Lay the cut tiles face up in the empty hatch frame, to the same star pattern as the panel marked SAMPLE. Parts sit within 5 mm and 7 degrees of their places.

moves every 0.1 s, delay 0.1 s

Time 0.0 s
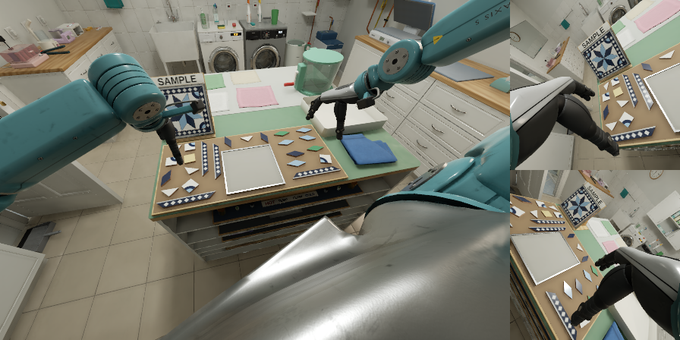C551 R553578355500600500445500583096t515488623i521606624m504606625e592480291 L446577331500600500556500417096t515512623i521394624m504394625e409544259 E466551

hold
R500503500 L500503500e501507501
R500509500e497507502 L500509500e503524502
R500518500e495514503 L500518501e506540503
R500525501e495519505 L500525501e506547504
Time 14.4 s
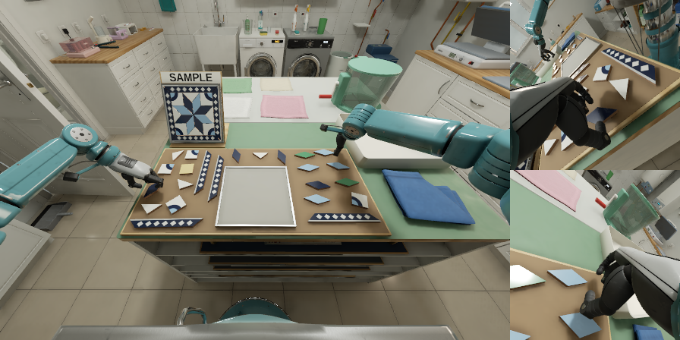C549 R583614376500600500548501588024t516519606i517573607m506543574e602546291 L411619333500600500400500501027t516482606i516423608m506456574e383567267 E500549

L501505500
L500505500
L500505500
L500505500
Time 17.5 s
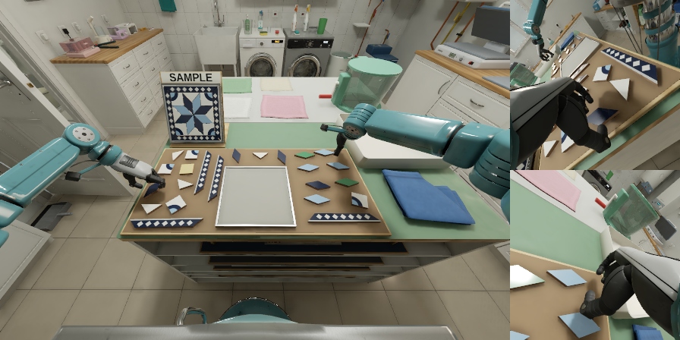C549 R583614376500600500548501588024t516519606i517573607m506543574e602546291 L412619334499600500400499501035t515487611i515418613m506456574e383567268 E500549

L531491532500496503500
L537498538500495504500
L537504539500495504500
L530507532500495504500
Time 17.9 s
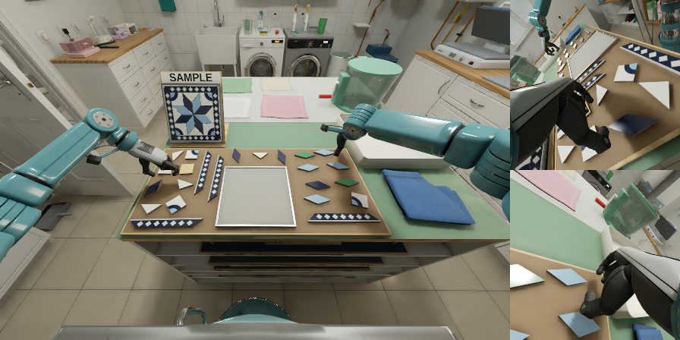C549 R583614376500600500548501588024t516519606i517573607m506543574e603546291 L425615348495600499400495495038t516489613i515417614m506456574e397566283 E500549

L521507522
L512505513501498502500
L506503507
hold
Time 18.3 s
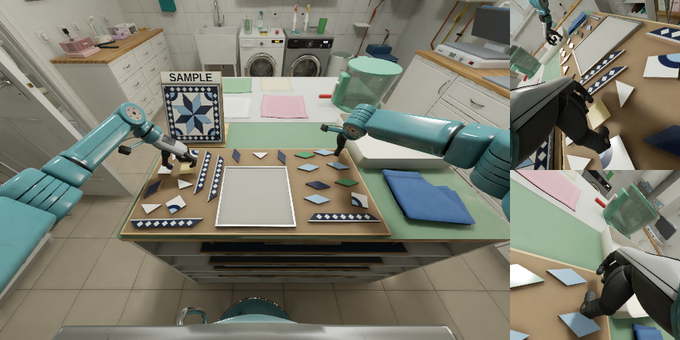C549 R583614376500600500548501588024t516519606i517573607m506543574e603546291 L433617356492600498401492491038t516489613i515417614m506456574e404566288 E500549

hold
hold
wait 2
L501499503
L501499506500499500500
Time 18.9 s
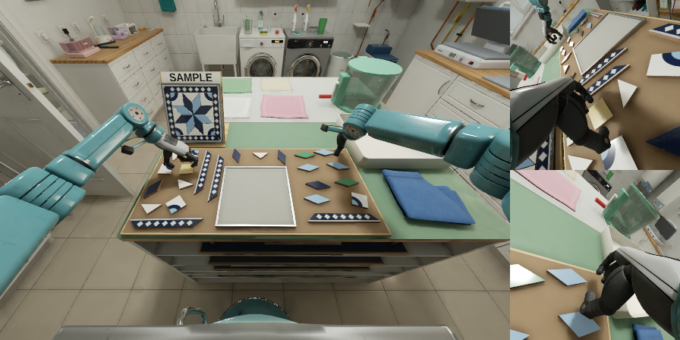C549 R583614376500600500548501588024t516519606i517573607m506543574e603546291 L433618356491600499401491490038t516489613i515417614m506456574e404566288 E500549

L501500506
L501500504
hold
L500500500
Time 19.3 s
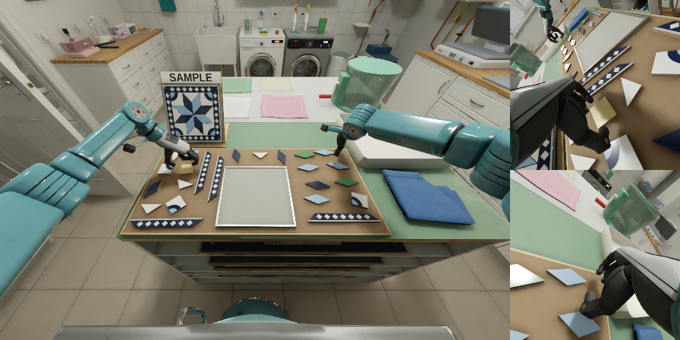C549 R583614376500600500548501588024t516519606i517573607m506543574e603546291 L434618358491600499401491489038t516489613i515417614m506456574e407565290 E500549

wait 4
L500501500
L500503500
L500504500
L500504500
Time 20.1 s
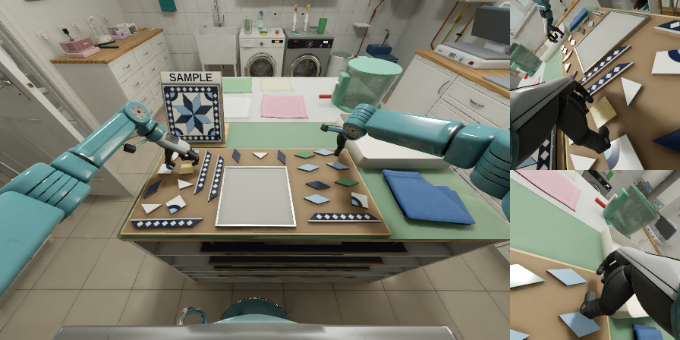C549 R583614376500600500548501588024t516519606i517573607m506543574e603546291 L434618358491600499401491489038t516489613i515417614m506456574e407565290 E500549

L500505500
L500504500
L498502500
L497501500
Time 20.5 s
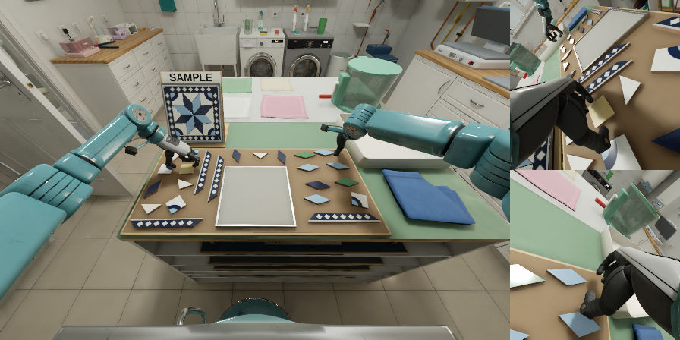C549 R583614376500600500548501588024t516519606i517573607m506543574e603546291 L433620358491600499401491489038t516489613i515417614m506456574e407566290 E500549

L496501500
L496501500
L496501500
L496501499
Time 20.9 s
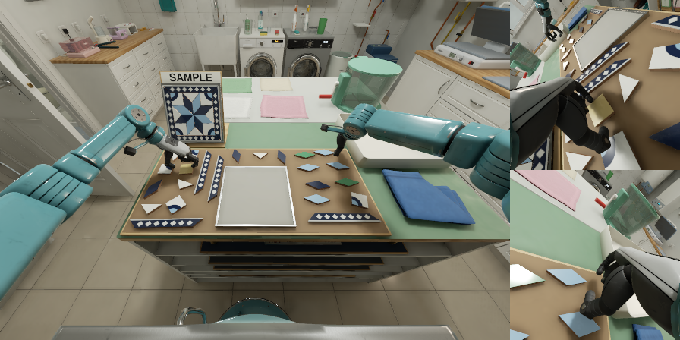C549 R583614376500600500548501588024t516519606i517573607m506543574e603546291 L432620358491600499401491489038t516489613i515417614m506456574e407565290 E500549

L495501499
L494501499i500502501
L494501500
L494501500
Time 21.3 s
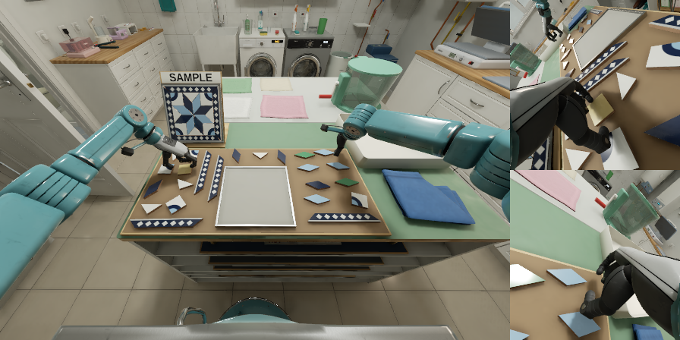C549 R583614376500600500548501588024t516519606i517573607m506543574e603546291 L430620358491600499401491489038t516489613i515416614m506456574e406565290 E500549

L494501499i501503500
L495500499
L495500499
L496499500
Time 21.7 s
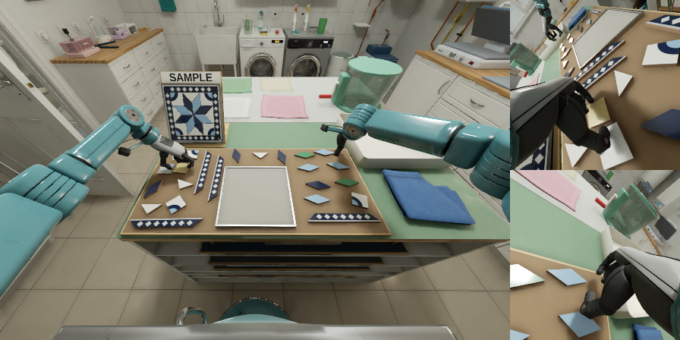C549 R583614376500600500548501588024t516519606i517573607m506543574e603546291 L428621358491600499401491489037t516489613i515417614m506456574e406565289 E500549

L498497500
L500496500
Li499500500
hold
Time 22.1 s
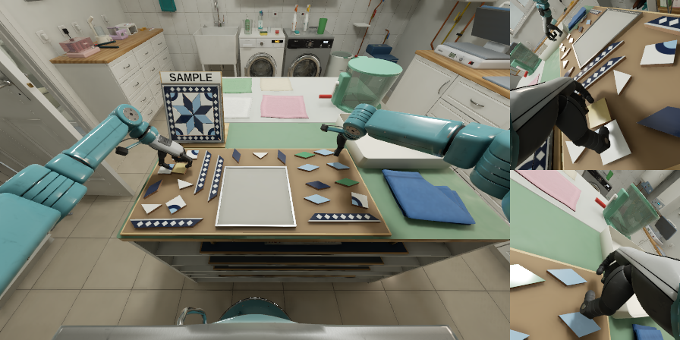C549 R583614376500600500548501588024t516519606i517573607m506543574e603546291 L427620358491600499401491489037t516489613i516418614m506456574e405565289 E500549

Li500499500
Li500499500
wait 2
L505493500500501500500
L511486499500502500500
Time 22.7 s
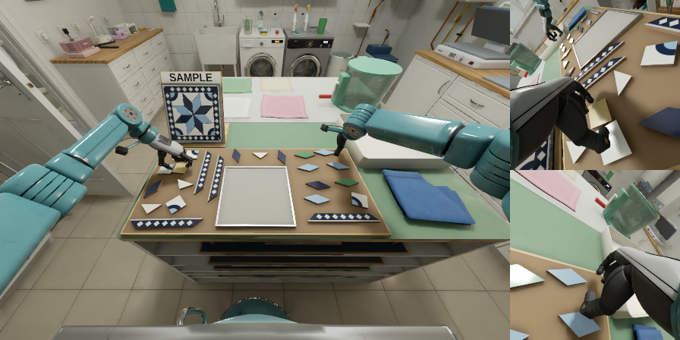C549 R583614376500600500548501588024t516519606i517573607m506543574e603546291 L427619358491600499401491489038t515489613i515417614m506456574e405565289 E500549

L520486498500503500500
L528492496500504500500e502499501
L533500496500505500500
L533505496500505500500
